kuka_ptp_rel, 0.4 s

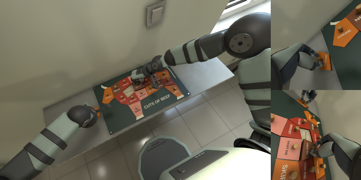R joints 129 -1 16 97 -15 -5 -40, 530 -8 42, -1 3 -100, 59 81 1, 3, tips 13 29 105, 13 52 106, 6 37 60, -9 34 54. L joints 116 49 56 118 67 29 -5, 497 270 32, -1 -1 -100, -94 -35 1, 11, tips 12 -23 104, 13 -56 105, 6 -37 62, -8 -34 55. Torso joints 726. Base. Camera 231 108 649, 40 -13 -91, -44 -90 -6

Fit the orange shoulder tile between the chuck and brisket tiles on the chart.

R: PTP_REL {A1 -1.15, A2 -0.09, A3 -0.23, A4 -0.38, A5 -0.16, A6 0.65, A7 -0.43}
R: GRIP(0.0)
L: PTP_REL {A1 -0.40, A2 -0.17, A3 -0.20, A4 -0.26, A5 -0.42, A6 0.31, A7 -0.13}
L: GRIP(3.2)
L: SET_thumb({thumb_x 0.1, thumb_y -1.9, thumb_z 0.0})
L: SET_index({index_x 0.1, index_y 3.8, index_z 0.1})
